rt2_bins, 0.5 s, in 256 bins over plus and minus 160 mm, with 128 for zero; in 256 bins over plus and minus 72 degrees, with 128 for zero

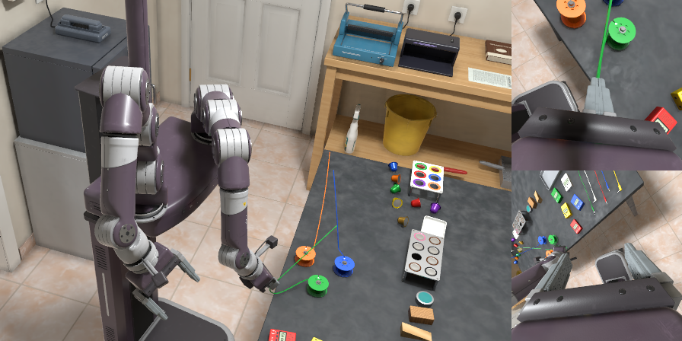R 288 -399 1106, 43 27 -86, -24 -88 -40, 94. L 389 -54 857, 33 51 -79, 82 -57 -3, 0. Base. Camera 722 -1111 2082, -29 74 -60, 90 42 8

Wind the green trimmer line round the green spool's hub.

0 128 128 128 128 128 128 0 210 141 115 115 105 138 255 128 128 128
